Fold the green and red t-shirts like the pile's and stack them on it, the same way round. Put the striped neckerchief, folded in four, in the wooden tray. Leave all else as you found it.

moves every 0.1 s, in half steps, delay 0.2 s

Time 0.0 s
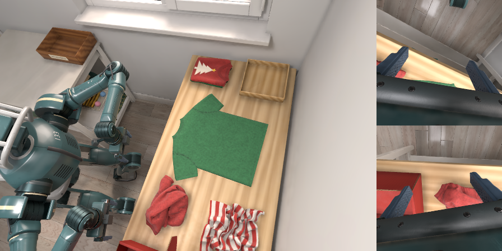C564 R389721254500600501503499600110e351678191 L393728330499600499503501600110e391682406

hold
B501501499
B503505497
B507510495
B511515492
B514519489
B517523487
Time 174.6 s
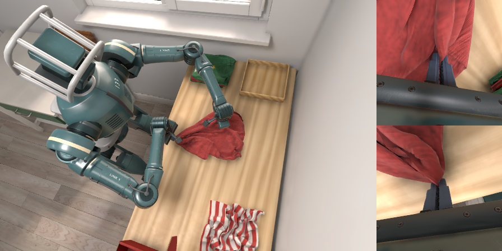C564 R441756352505600508452509413003e430697274 L501756372489596526479473594004e477684425

hold
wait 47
L500500500500500500513
hold
hold
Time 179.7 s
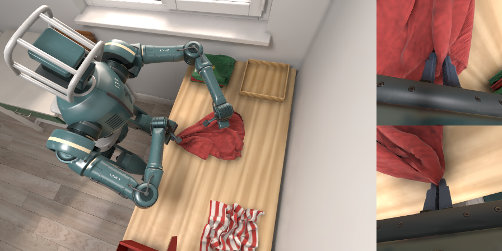C564 R441756352504600508452509413003e430697274 L501756372489596526479473594014e477684425

hold
hold
L500492500498498499500
L499480502496494499506
L500468503492488497500
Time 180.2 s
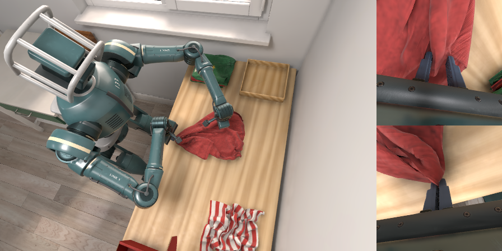C564 R441756352504600508452509413003e430697274 L501756372489596526479473594027e477684425

L501458506490484498507
L503456507487480498500
L503458507487476498500
L501464508487474501500
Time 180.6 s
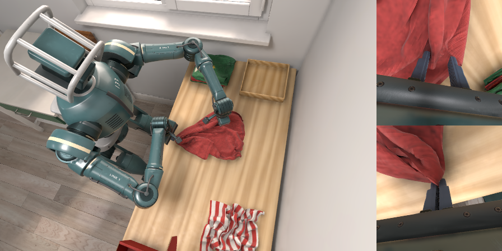C564 R441756352504600508452509413003e430697274 L501750372489597520471478593036e477682429

L499468509488474504500
L496470512489474505500
L495470514489474505500
L495470514488474504500
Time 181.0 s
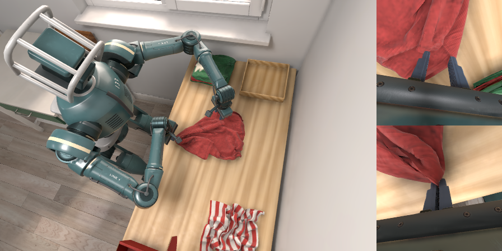C564 R441756352504600508452509413003e430697274 L502741374486599508455487588036e476679437

L493472514488474504503
L490474515489474505500
L489476516489474505500
L489476516488474504500
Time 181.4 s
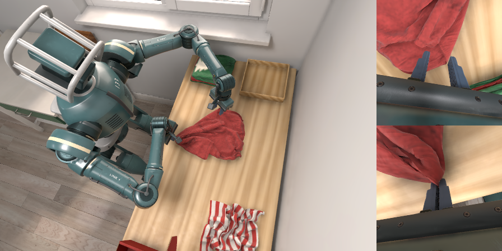C564 R441756352504600508452509413003e430697274 L500735377483598496439492579039e474678445

L486478520488474504500
L484480520488474504500
L484482520489474505500
L482484522489474505500
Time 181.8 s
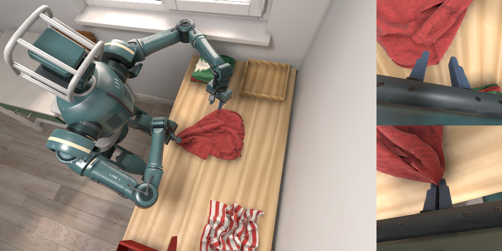C564 R441756352504600508452509413003e430697274 L498730381482597485425496566039e470677454

L480486522489474505500
L478490524488474504500
L478492524488476504500
L480494525489478505500
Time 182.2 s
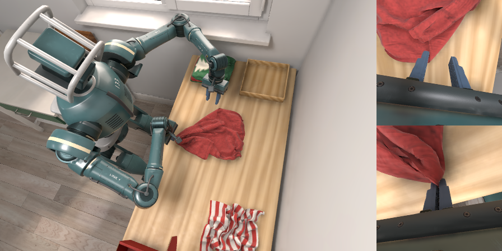C564 R441756352504600508452509413003e430697274 L494726386483595473413498550039e464677464

L482496522491480503500
L484498516493484503500
L489498512496490502500
L495500507497494500500
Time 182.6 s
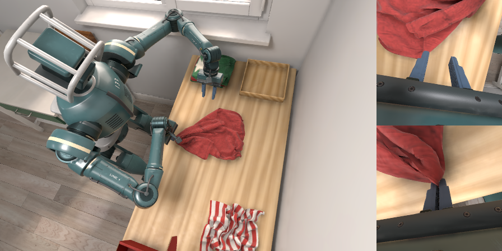C564 R441756352504600508452509413003e430697274 L490725391486592463406499534039e456677474

L499500502
hold
hold
R500500500500500500511
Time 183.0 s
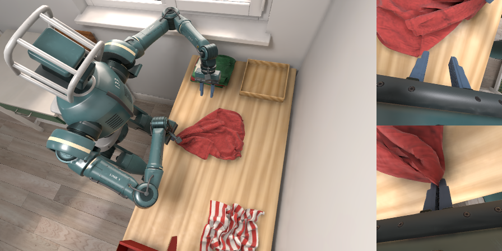C564 R441756352504600508452509413003e430697274 L489724392487591460404500529039e453677477

hold
hold
hold
hold
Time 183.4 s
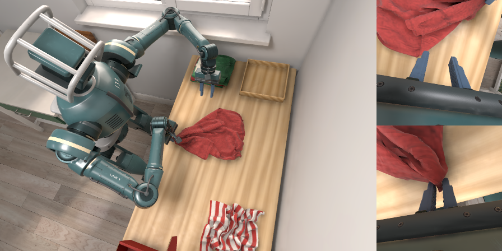C564 R441756352504600508452509413014e430697274 L489724392487591460404500529039e453677477

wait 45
R500500500500500500513
hold
hold
hold
R500498500 L498502499
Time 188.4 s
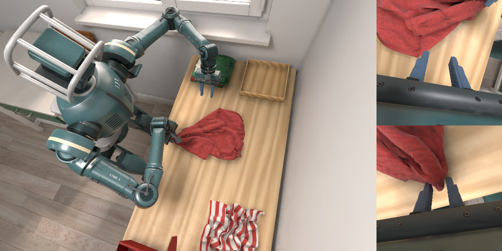C564 R441756352504600508452509413027e430697274 L489724392487591460404500529039e453677477

R500492500500494500500 L496504492500498503500
R498482499501488498504 L494508484500494503500
R500472497504484498500 L492512477502492504500
R498464496504478498506 L488516472502490504497
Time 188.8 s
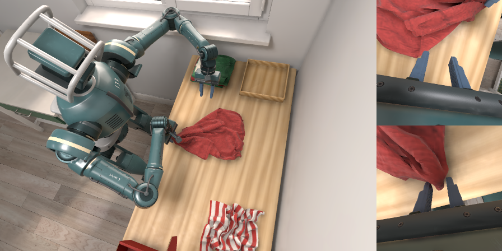C564 R441755352504600509454510412027e430697273 L488725391487591460404498528039e453677476

R498464496503474495500 L487518466501488506500
R499470494502472494500e500474486 L486518468501486506500
R501478496502472494500e501476488 L489516473500488503500e510498490
R502486494500472493500 L492514477500488500500
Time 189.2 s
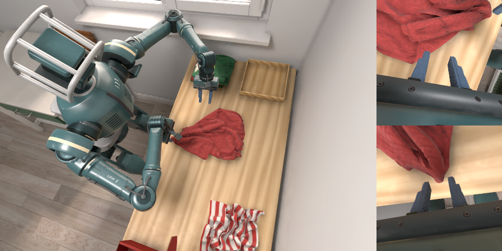C564 R440748351506599512470513406034e430693271 L486728385487591461402495521036e456678473

R504492491498474489500 L491512482500490500500
R508492489496474488500 L491512484500492497500
R511492488498474489500 L494512484500490497500
R515494486498474489500 L493512485500490497500
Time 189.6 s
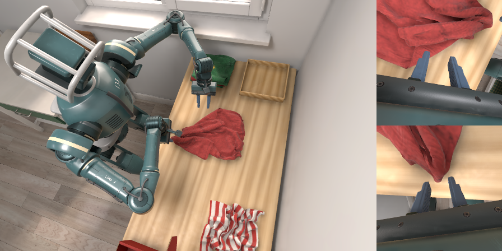C564 R441745350510599513491514401034e430688268 L484731380490591460401494512036e458679471

R517494485496474488500 L493510485500492497500
R519494484496474488500 L495508487501492498500
R520494485498474489500 L495508487500490500500
R521496483498474489500 L495510489498490499500
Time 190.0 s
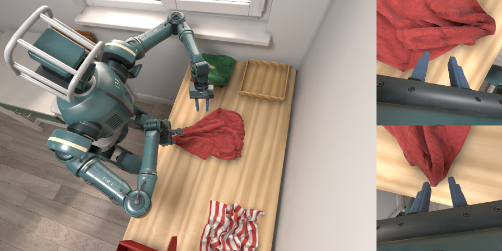C564 R444743347516598513511512401034e428686265 L482734377494591459400496506036e458680471

R523496484496474488500 L495510489500490497500
R522496486496472488500 L495510489500490497500
R522498486498474489500 L494510488500492497500
R519498487498474489500 L494510488501492498500
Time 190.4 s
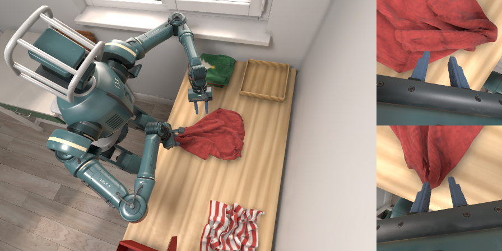C564 R449742343522596515531508405034e426683262 L481736375498591459400498498036e459680470

R518498488496474488500 L494510488501492498500
R517498490496474488500 L494512488500490497500
R515500493500474490500 L494514488498490499500
R513502495500472493500e489490488 L495514487498492499500
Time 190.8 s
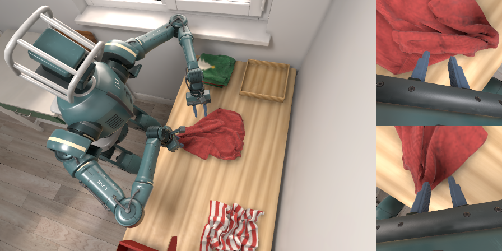C564 R453742341527595518550502413034e423681258 L480738372502591459400499492036e460681468

R512504496502472494500e489490488 L493514485500492500500
R510508500505472493500 L492516487500492500500
R510514502505472493500 L492518487500492500500
R509516504503472495500 L493516485500492500500
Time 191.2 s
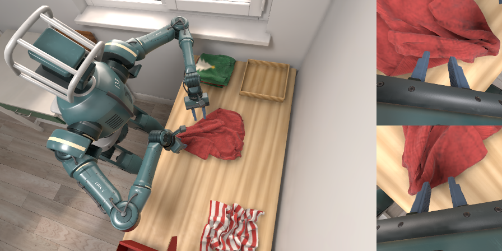C564 R456742340528593525566500425034e421680255 L478741369505591459401499485036e461683466

R508514506504476498500 L495516487500492500500
R507512505504480498500 L495514489501494498500
R505510503502486497500 L496510492500496500500
R502506501501492498500 L498506496500496500500
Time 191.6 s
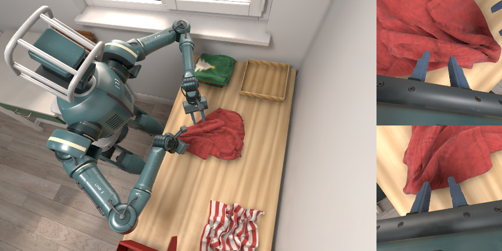C564 R458745341526591533579500439034e419681254 L477745367508591459402499479036e463686464

hold
R500502500500498500500
hold
hold
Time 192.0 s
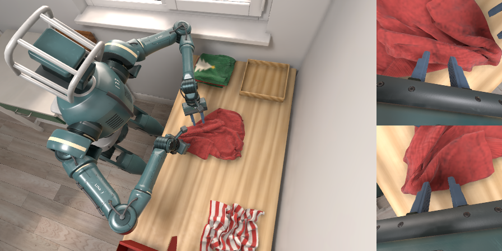C564 R458746341525590535583499444034e418682253 L476746366509591460403500477036e463687463

R500504500 L500506500
R501522498 L501522498
R502538497 L500536497
R503544495 L500542497
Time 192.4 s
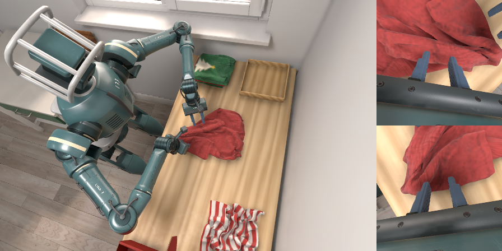C564 R458747341525590535583499444034e418682253 L476747366509591460403500477036e463687463

R502540497 L498538496
R501524498 L500524497
R501510498 L500510500500500500497
R500504500 L500500500
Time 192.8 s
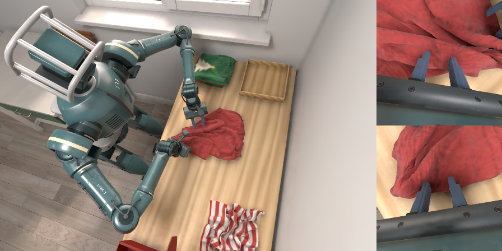C564 R458756340525590535583499444034e418687254 L476755365509591460403500477036e463691461

R500506500
R500504500 L500500500
R500504500 L500502500
R500504500 L500504500
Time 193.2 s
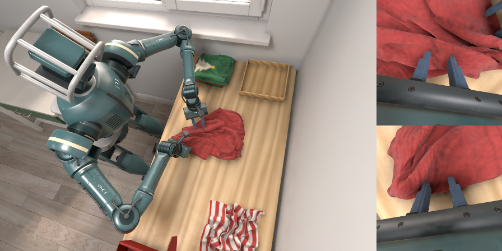C564 R459757340525590535583499444034e418688254 L476755365509591460403500477033e463691461

R500506500 L500506500
R500506500 L500506500
R500506500500500500497 L500504500500500500497
L500504500500500500508
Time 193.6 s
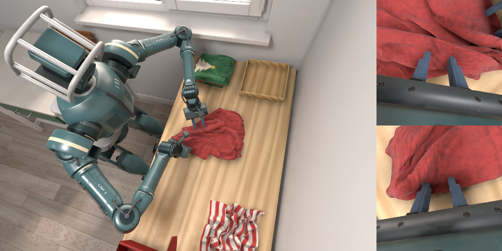C564 R459758340525590535583499444034e418689254 L476756365509591460403500477033e463692461

L500504500
R500504500 L500506500
R500504500500500500497 L500506500500500500497
L500504500500500500508
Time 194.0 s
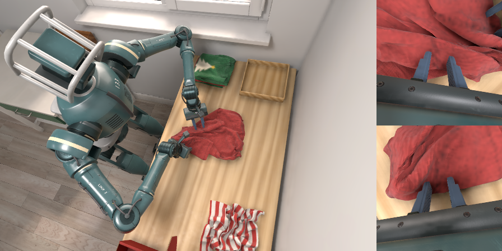C564 R459758340525590535583499444031e418689254 L476757365509591460403500477031e463692461

R501504498 L502504501
hold
R501504498500500500497 L500504500500500500497
R501504498500500500496
hold
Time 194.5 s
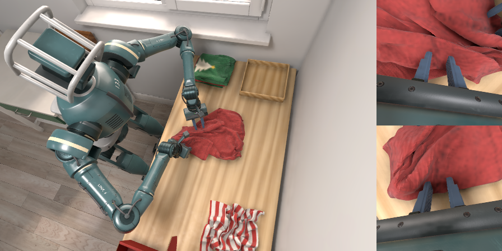C564 R459758340525590536583499444028e417689254 L476758365509591459403500478029e463692461

hold
L502504501500500500497
hold
hold
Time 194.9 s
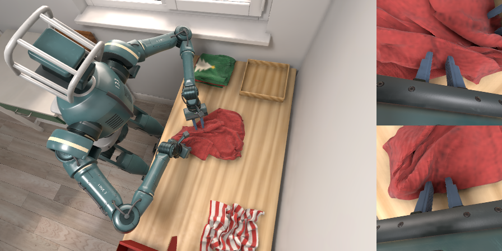C564 R459758340525590536583499444024e417689254 L476758365509591459403500478023e463692461

L500504500
R501504498497502500497 L500504500502500501497
hold
R501504498500500500500
hold
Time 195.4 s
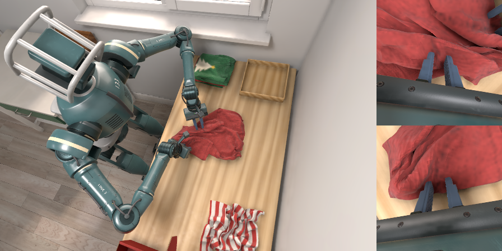C564 R458758340525590536583499444022e418689254 L476758365509591459403500478021e463692461

R501504498500500500497 L500504500500500500497
L500504500500500500496
hold
hold
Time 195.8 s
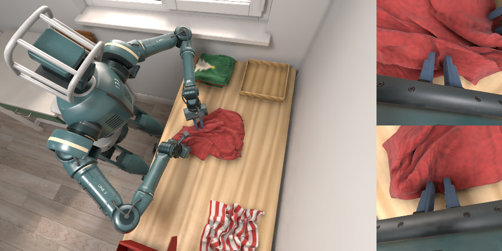C564 R459758340525590536583499444019e417689254 L476758365509591459403500478018e463692461

R501504498498500499497 L500506500
hold
L500504500
hold
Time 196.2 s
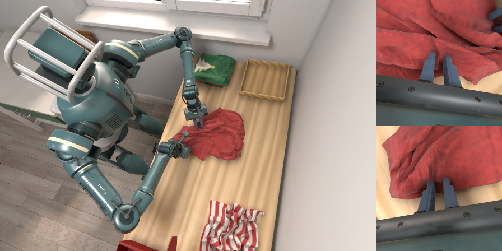C564 R459758340525590536583499444016e417689254 L476758365509591459403500478017e463692461

R500504500499500502492 L502504501500500500492
R501504498499500502492 L502504501500500500492
R501504498 L500504500502500501493
R501504498500500500495
hold
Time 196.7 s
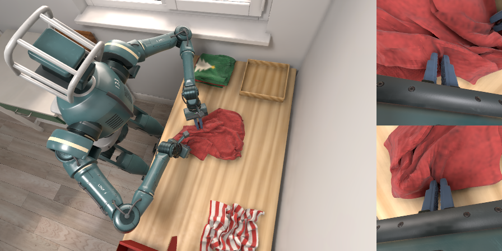C564 R459758340525590535583499444006e418689254 L476758365509591459403500478008e463692461

hold
L500506500
hold
L500504500
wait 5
R500506500
hold
R500504500
hold
hold
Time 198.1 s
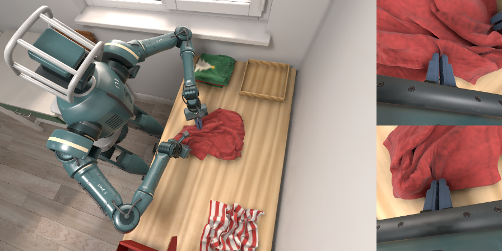C564 R459758340525590535583499444003e417689254 L476758365509591460403500478004e463692461

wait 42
R502494494499504502500 L500494503500498500500
R505478489499508502500 L501480506500496500500
R509460484500514500500 L504462508500494500495
R509448480502518501500 L507448507500490500500
R515438474500520503500 L510440507502488501500
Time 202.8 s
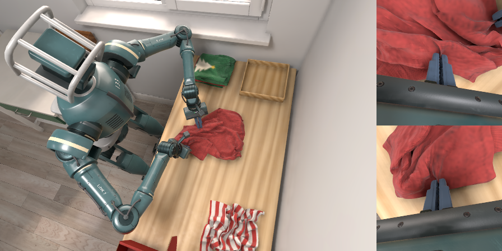C564 R459755339526590534581499441003e417688254 L477755366509591460403499476003e463692462

R518434471499522502500 L513438506502488501500
R521434470500524497500e490460486 L518436505500486497500
R523436470499526494500 L519438504499482494500
R527440468500530493500 L522440503497480493500
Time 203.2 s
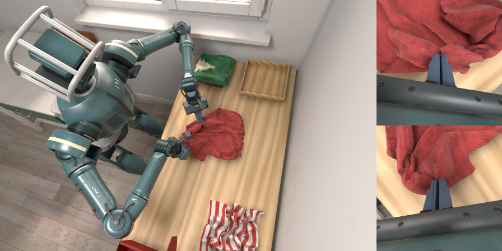C564 R462742333530591530571500429003e415682250 L479742367513591461405499468002e463687463

R528442466500530493500 L528444502496480492500
R530442465500530493500 L532444500496482492500e505474496
R531442466500530490500 L534444497497482493500
R534444468500530490500 L535444495497480493500
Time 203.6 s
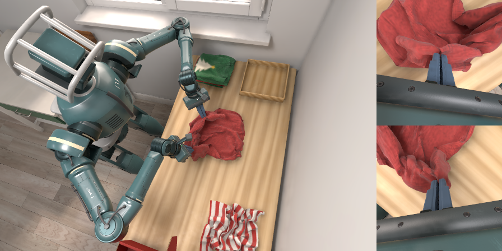C564 R468729326540589522554497416003e412675248 L484730368523590462411503454002e463682464

R534444468499528492500 L535444495497480491500
R535442471499528492500e505470506 L538442495497480491500
R534440472500528490500e504468505 L537440492497482491500
R534438475498520489500e502470504 L534440490495486489500
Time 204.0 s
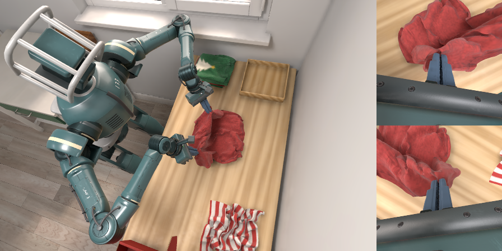C564 R475717319549586512535493406003e411670247 L492717367533587464419507442002e465678462

R533436477496512488500e499472502 L534438490496488488500
R532436478496510488500e499470504 L536436491495490487500
R533434477498510486500 L537434489495492487500
R534434480498508486500 L538434487495492487500
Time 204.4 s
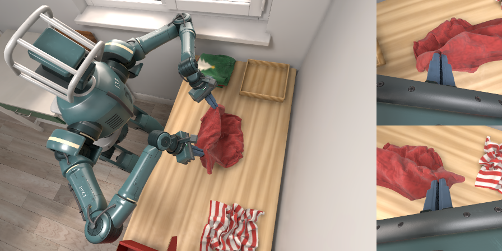C564 R482704314557582503521489403003e412663248 L499704365543583465426511434002e468673458

R534432480495508487500 L540432489496492485500
R534432480495510487500 L540434489498490486500
R534432480498510486500 L540434489496490488500
R535434481498508486500 L541434487495492487500
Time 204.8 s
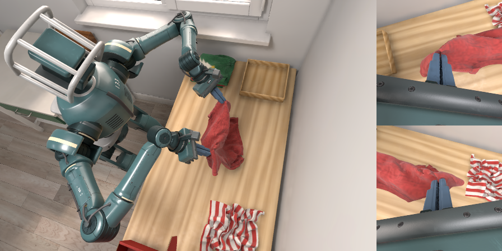C564 R489689309565576497514485402003e412658249 L507690362553577465431515429002e470668455

R538436480496508488500 L544436486495492487500e507470476
R540436481495510487500 L544438486495492487500
R540438481496510485500 L545438488495492487500
R541438483498508486500 L545440488495492487500
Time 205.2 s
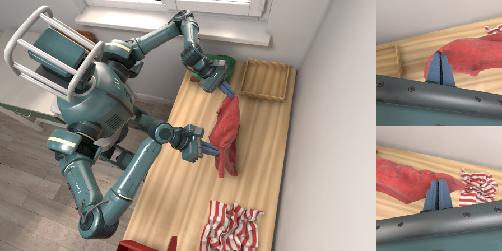C564 R497675305571569491506482402003e413653251 L516676359562571466437519424002e472663449

R544438482498506486500 L546440486495492487500
R544440482498506486500 L549438485495494487500
R547440482498506486500e510476521 L551438487495494487500
R550440481498506486500 L552438488495494487500
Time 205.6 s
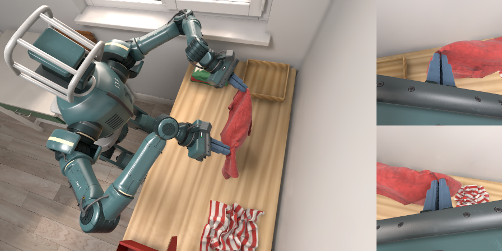C564 R506662301577562486498479402003e415649255 L526663356570564467443521420002e473658443

R550442481498506486500 L552444488495494487500
R553450481498506486500 L556448486495494487500
R555454480498506486500 L557456484495496487500
R558462480496504488500 L561462482495496487500
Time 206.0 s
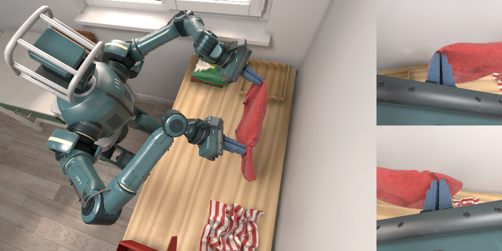C564 R517650297582554481492478403003e418645260 L537651353577556468449523417002e474654436

R561470479496502488500 L561470482494498488500
R558480480497502491500 L559478482495498489500
R551486482499500492500 L552484485499500492500
R538490487497500493500 L540490489500500493500
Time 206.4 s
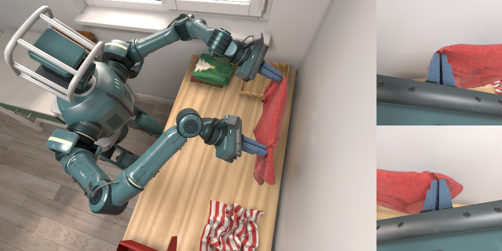C564 R530642292586546478488477403003e423643266 L550643349581548467452524415002e475651428

R524494490 L526492494499500494500
R512498496 L512498496
hold
L500500500
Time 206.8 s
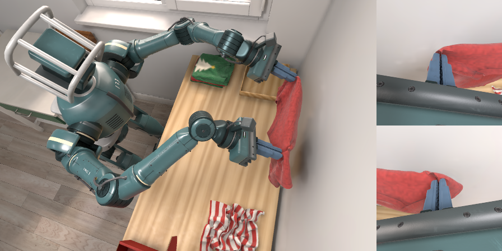C564 R537640289587543477487476404003e427644271 L558642347583544467453525415002e475651422

hold
hold
hold
hold
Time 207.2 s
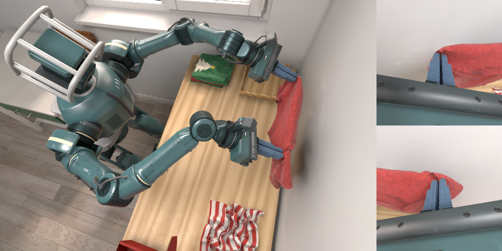C564 R537640289588543477487476404003e427644271 L558642347583544467453525415002e475651422

hold
hold
hold
hold
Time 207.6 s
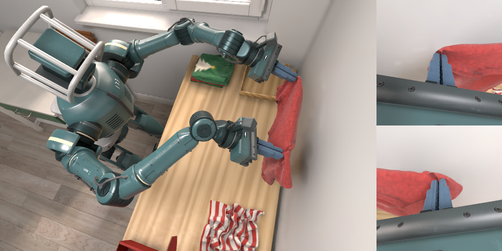C564 R537640289588543477487476404003e427644271 L558642347583544467453525415002e475651422

hold
hold
hold
hold
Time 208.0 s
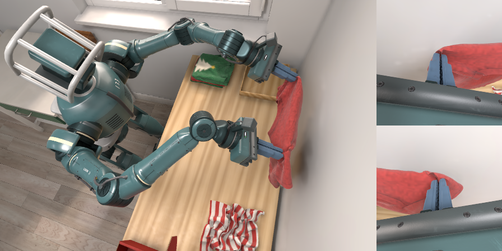C564 R537640289588543477487476404003e427644271 L558642347583544467453525415002e475651422

hold
hold
hold
hold
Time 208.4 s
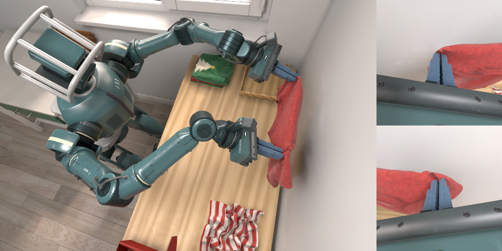C564 R537640289588543477487476404003e427644271 L558642347583544467453525415002e475651422

hold
hold
hold
hold
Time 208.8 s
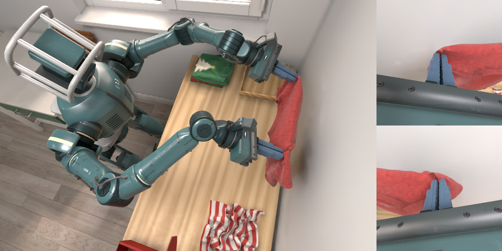C564 R537640289588543477487476404003e427644271 L558642347583544467453525415002e475651422

hold
hold
hold
hold
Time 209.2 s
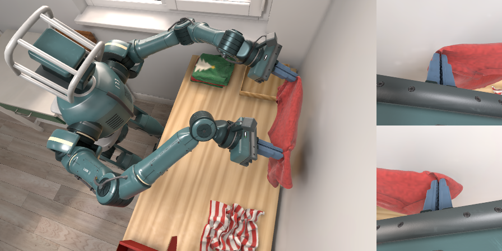C564 R537640289588543477487476404003e427644271 L558642347583544467453525415002e475651422

R495512504502500501500 L493512503500498503500
R492528509502500504500 L484526506501498506500
R485546514501500508500 L474540509501500508500
R477556518502500511500 L465552512503500509500
R467564519504500512500 L456562514504500512500e500516539
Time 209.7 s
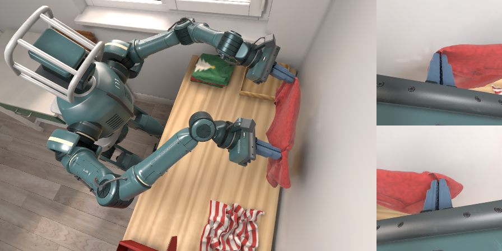C564 R536643290587544478487477404003e427645270 L556644347583546468453524415002e476652423

R460568519505500513500 L451564515504502515500
R453564518505500513500 L444562517504502515500
R449560521505498513500 L441560518504500512500
R443558519504498512500 L439556518504500512500
